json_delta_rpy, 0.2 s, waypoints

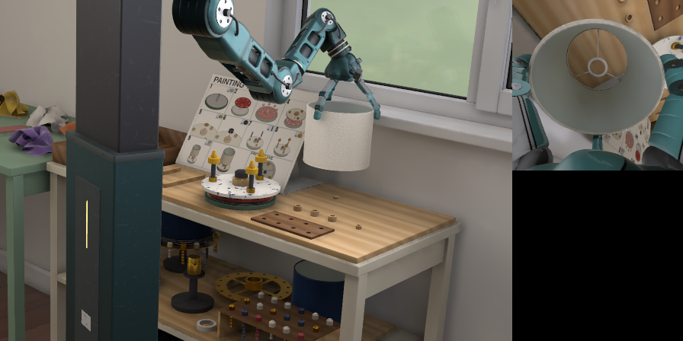R 607 144 1035, 0 0 -100, -67 74 0, 148, tips 0 -96 144, 83 48 145, -84 49 144. Base. Camera -869 -1530 1449, 57 78 -25, 82 -57 6

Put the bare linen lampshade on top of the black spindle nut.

{"arm": {"position": {"x": 0.4, "y": 0.2, "z": 38.6}, "rotation": {"roll": 0.2, "pitch": 0.0, "yaw": -0.1}, "thumb": {"thumb_x": 0.0, "thumb_y": 1.4, "thumb_z": 0.6}, "index": {"index_x": -1.9, "index_y": -2.4, "index_z": 1.8}, "middle": {"middle_x": 1.4, "middle_y": -1.7, "middle_z": 1.4}}, "base": {"forward": 0.1, "left": 0.0, "turn_left": 0.0}}
